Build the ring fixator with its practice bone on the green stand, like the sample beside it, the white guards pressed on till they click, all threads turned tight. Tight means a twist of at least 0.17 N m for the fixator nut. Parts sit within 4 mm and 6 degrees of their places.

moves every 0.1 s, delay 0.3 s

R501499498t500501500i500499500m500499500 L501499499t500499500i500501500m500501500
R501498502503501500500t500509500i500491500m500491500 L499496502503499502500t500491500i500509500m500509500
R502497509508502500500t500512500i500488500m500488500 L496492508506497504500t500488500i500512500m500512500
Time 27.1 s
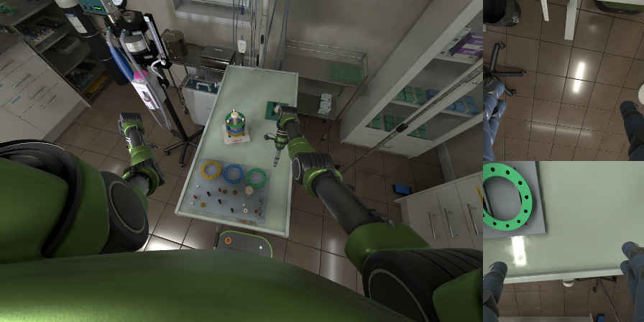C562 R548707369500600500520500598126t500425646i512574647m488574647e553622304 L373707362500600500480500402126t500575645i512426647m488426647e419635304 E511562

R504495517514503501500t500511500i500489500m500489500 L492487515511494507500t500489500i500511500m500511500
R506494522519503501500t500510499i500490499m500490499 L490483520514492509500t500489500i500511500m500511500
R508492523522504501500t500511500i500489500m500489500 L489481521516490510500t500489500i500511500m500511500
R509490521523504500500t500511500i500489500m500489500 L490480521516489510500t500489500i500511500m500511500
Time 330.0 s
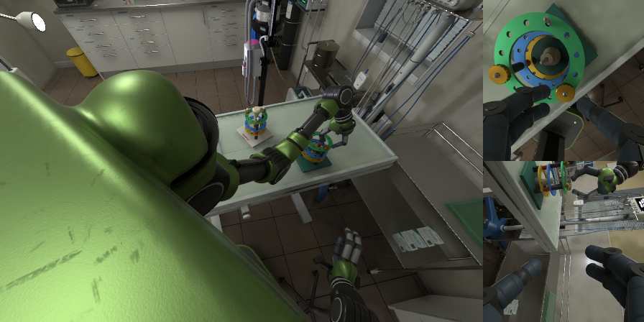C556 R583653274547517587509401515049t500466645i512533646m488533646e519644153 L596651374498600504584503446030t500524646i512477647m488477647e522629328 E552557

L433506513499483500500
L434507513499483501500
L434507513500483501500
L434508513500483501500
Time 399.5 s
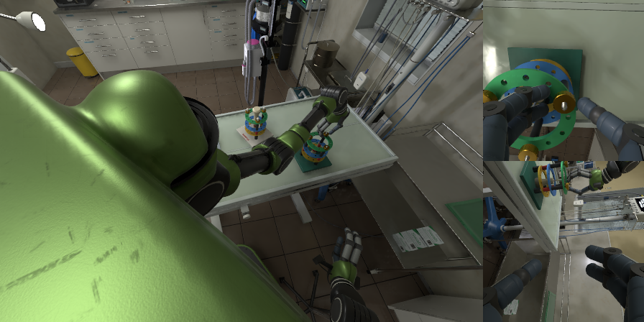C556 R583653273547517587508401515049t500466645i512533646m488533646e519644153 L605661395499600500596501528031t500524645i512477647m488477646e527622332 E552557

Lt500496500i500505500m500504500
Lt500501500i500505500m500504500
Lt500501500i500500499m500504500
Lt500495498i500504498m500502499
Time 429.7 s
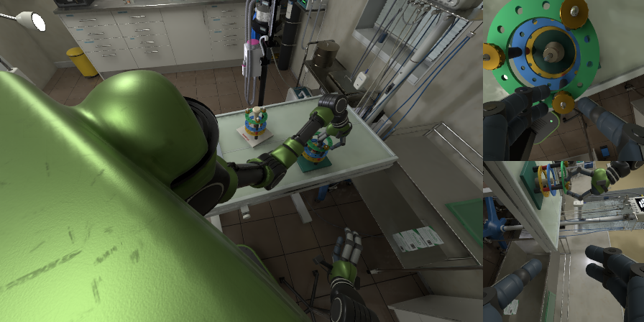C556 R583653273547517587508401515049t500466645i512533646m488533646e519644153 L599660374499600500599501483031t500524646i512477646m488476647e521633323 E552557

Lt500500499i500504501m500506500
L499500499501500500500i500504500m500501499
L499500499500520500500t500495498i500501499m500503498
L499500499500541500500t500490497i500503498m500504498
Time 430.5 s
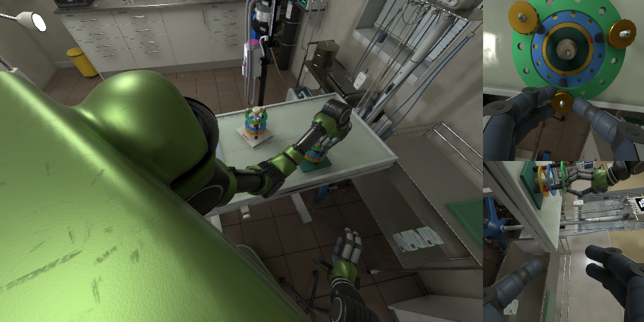C556 R583653274547517587509401515049t500466645i512533646m488533646e519644153 L600660374499600500599501514017t500517645i512483646m488484646e520634321 E552557

L499499500499562499500
L499498500499559499500t500494498i500505498m500505498
L499498500499544499500t500498499i500502499m500502499
L499498500499527500500t500501500i500499500m500499500
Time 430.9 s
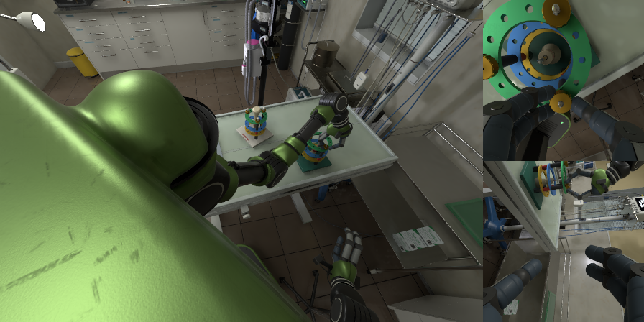C556 R583653274547517587508401515049t500466645i512533646m488533646e519644153 L599660374499600501582501443016t500516645i512483646m488484647e525626328 E552557

Lt500502500i500498500m500498500
L499499500500501500500t500503500i500496500m500496500
L499499500500480500500t500504500i500495500m500496500
L499499499500460500500t500506500i500495500m500494500
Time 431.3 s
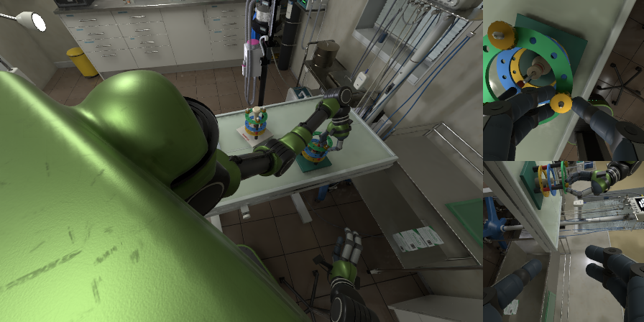C556 R583653274547517587509401515049t500466645i512533646m488533646e519644153 L599660374500600500545500411018t500518645i512482646m488483647e529620332 E552557

L499499499500445500500
L499499499500440500500m500497500
L499499499500439500500
L499499499500438500500t500496500i500504500m500505500
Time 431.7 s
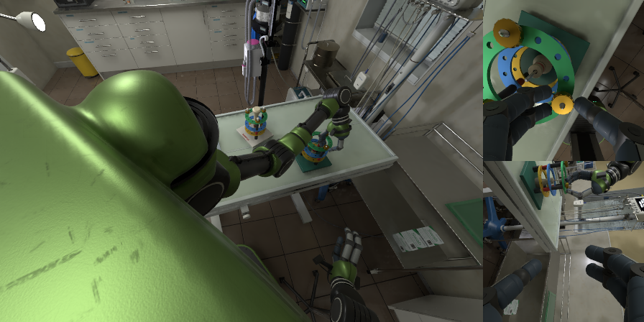C556 R583653273547517587509401515049t500466645i512533646m488533646e519644153 L599660374500600500568500427028t500523645i512477646m488478647e525626329 E552557

L500499498501438499500t500495500
L500499498501441499500t500495500i500505500m500505500
L500499499501457499500t500495500i500505500m500505500
L500499499500475500500t500495500i500505500m500505500
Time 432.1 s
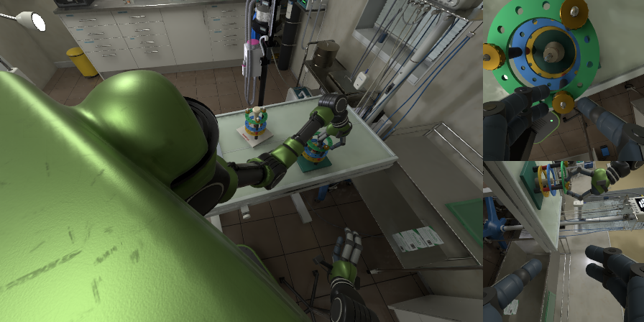C556 R583653274547517587508401515049t500466645i512533646m488533646e519644153 L599660374499600500600501493029t500523645i512478646m488478647e520634321 E552557

L499500499500489500500t500495500i500505500m500505500
L499500499500500500500t500501500i500499500m500506500
L499500499500520500500t500497499i500502499m500502499
L499500499500541501500t500493497i500504498m500504498
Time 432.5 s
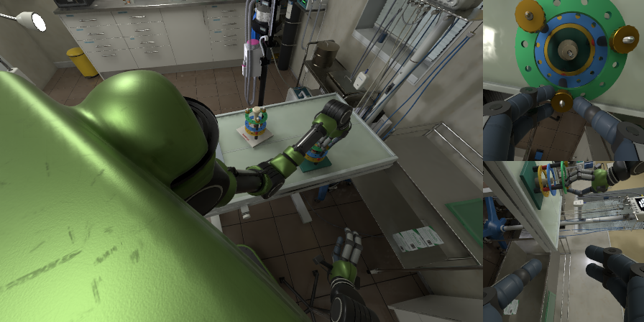C556 R583653274547517587509401515049t500466645i512533646m488533646e519644153 L599660374500600500592500539019t500519646i512482647m488483647e520636318 E552557

L499500500500555500500i500505498
L499499500500560499500t500493497i500506498
L499499500500562499500t500493498i500507498
L499498500500562499500t500493498i500508498m500503499
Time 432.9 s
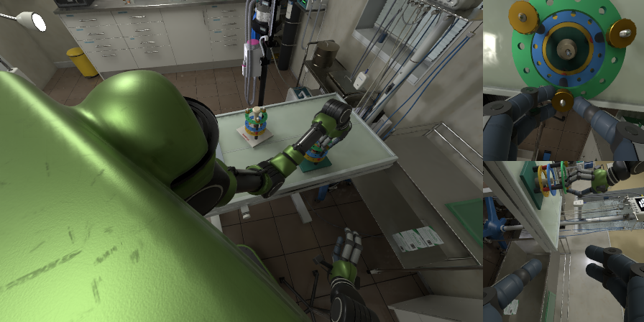C556 R584653274547517587508401515049t500466645i512533646m488533646e519644153 L599660374499600500599501513016t500517645i512482646m488486646e520634321 E552557

L500498500499562500500t500492498m500504499
L500498500499559500500t500494498i500506498m500503499
L500498500499544500500t500498499i500502499m500501499
L500498500499527500500t500501500i500499500m500499500
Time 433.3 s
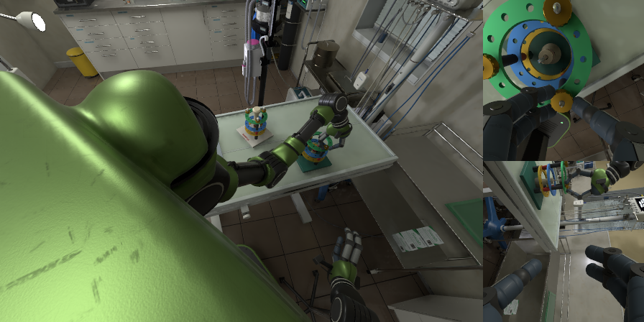C556 R584653274547517587508401515049t500466645i512533646m488533646e519644153 L599660374500600501582501443016t500516645i512482646m488486646e524627328 E552557

Lt500502500i500498500m500498500
L499498500500504500500t500503500i500496500m500497500
Lt500504500i500495500m500496500
Lt500506500m500492500
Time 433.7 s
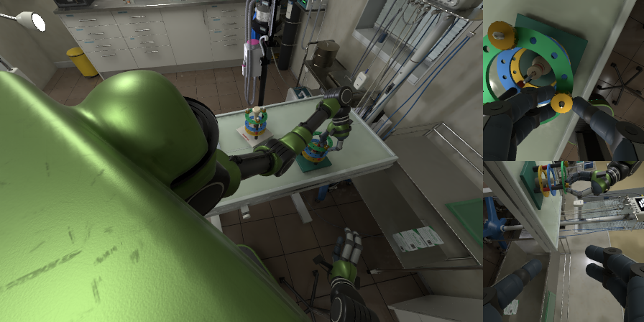C556 R583653274547517587509401515049t500466645i512533646m488533646e519644153 L599660374500600500545500411017t500518645i512482646m488485646e529620332 E552557

Li500497500
Lm500495500
L499499499500497500500m500498500
L499499499500480500500
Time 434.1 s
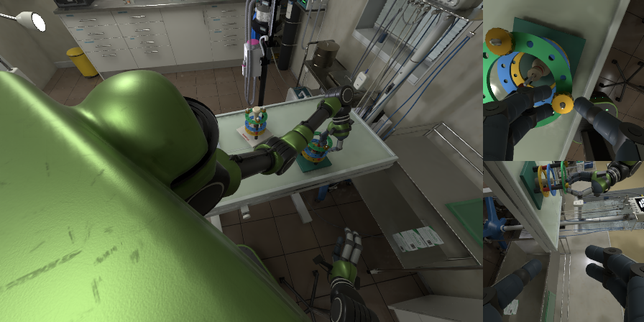C556 R583653273547517587508401515049t500466645i512533646m488533646e519644153 L600660374500600500543500410025t500522645i512478646m488481646e529620332 E552557

L499500499500459500500
L499500499500445500500
L499499499500440500500
L499499499500439499500
